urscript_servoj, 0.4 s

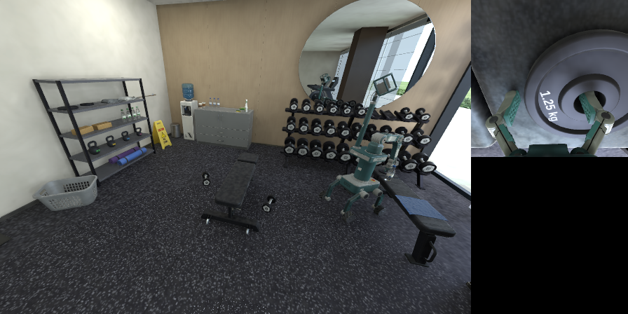R joints -6 89 76 1 16 33, 510 57 442, -1 0 -100, 46 89 0, 66. Base. Camera -2056 -1386 1642, 24 87 -44, 97 -25 3
servoj([-0.1122, 1.5517, 1.3226, 0.0173, 0.2733, 0.5706])
rq_move(15)
set_base([0.000, 0.000, 0.0000])

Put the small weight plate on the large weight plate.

servoj([-0.1120, 1.5474, 1.3279, 0.0165, 0.2734, 0.5713])
rq_move(62)
